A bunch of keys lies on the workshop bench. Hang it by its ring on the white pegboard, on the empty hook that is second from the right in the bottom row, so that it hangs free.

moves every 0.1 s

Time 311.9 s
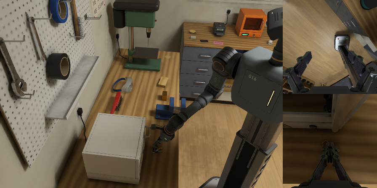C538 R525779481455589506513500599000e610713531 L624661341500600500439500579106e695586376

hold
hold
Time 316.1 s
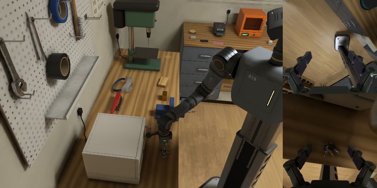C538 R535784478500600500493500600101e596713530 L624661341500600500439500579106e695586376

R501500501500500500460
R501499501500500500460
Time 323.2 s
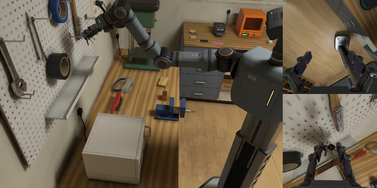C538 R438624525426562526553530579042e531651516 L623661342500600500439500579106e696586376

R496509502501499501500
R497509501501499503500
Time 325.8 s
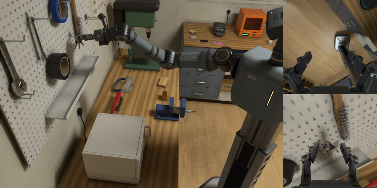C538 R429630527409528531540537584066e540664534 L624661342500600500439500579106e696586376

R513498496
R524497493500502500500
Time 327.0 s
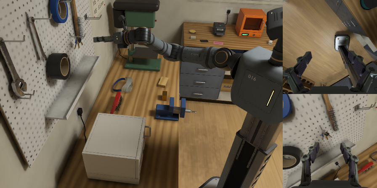C538 R454628519413528541549537579066e546659547 L623661341500600500439500579106e695586376

hold
hold
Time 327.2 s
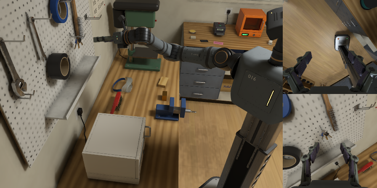C538 R454628519413528541549537579066e546659547 L623661342500600500439500579106e696586376

hold
hold
hold
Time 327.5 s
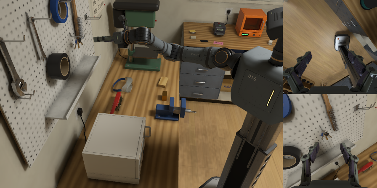C538 R454628519413528541549537579066e546659547 L624661342500600500439500579106e696586376

R503499501
R503499501
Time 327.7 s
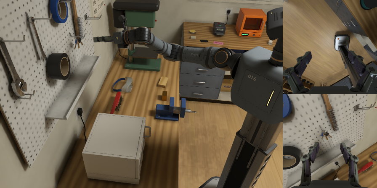C538 R454628519413528541549537579066e546659547 L624661341500600500439500579106e696586376

hold
hold
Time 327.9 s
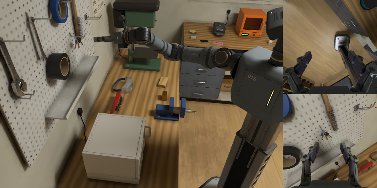C538 R454628519413528541549537579066e546659547 L624661342500600500439500579106e696586376

hold
hold
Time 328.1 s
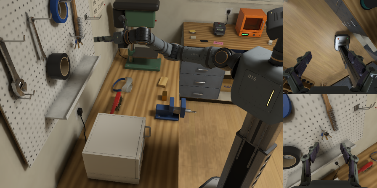C538 R454628519413528541549537579066e546659547 L624661342500600500439500579106e696586376

hold
hold
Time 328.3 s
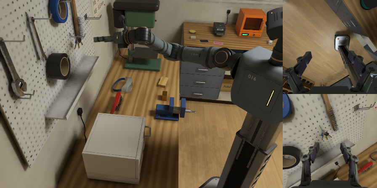C538 R454628519413528541549537579066e546659547 L624661342500600500439500579106e696586376

hold
hold
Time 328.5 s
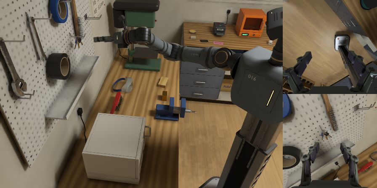C538 R454628519413528541549537579066e546659547 L624661342500600500439500579106e696586376

done
